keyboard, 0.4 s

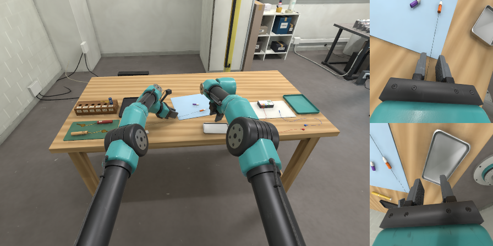R 160 623 806, -10 98 18, 47 21 -86, 37. L -63 669 887, 71 61 36, 46 0 -89, 24. Camera 711, 0 64 77, 100 0 0

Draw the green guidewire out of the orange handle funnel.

L> d5 f6 w3 q1 x1
